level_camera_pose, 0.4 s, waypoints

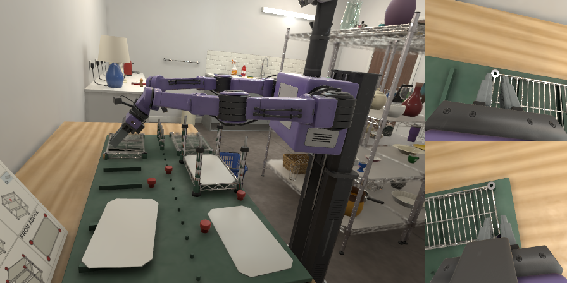R -330 330 1133, -45 88 -13, -28 0 96, 20. L -328 330 885, -59 79 -17, -28 0 96, 20. Base. Camera 407, 3 32 95, 100 -10 0
R417582533455588487472500596020 L418582471441579483472500596020 B500500500

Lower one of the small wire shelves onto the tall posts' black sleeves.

R417591533455588487472500596020 L418590471
